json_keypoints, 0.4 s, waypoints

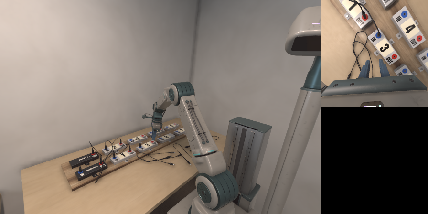R -96 -557 124, 12 -8 -99, -51 -86 1, 26. Base. Camera 504 187 646, -63 -72 -30, -76 65 4
{"arm": {"points": [-110.5, -547.2, 243.2, -84.6, -537.2, 124.2, -108.4, -576.9, 124.7]}, "base": [0.0, 0.0, 0.000]}

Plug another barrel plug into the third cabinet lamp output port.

{"arm": {"points": [-126.4, -491.8, 224.3, -154.8, -456.5, 110.8, -172.1, -499.5, 111.2]}, "base": [0.1, 0.0, 0.000]}
